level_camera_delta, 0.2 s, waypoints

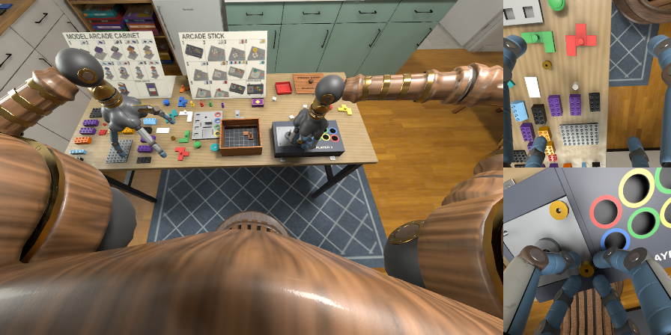R 224 643 427, -3 100 3, 42 4 -91, 31, tips 0 -26 179, 25 0 179, 0 25 179, -25 0 179. L -410 551 385, 0 100 0, 69 0 -72, 195, tips 0 110 179, 110 0 179, 0 -110 179, -110 0 179. Base. Camera 1521, 0 91 41, 100 0 0

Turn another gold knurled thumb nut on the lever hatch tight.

R500507500500493500493t500503500i496500500m500497500r503500500 L500500500500500500500 B500500500
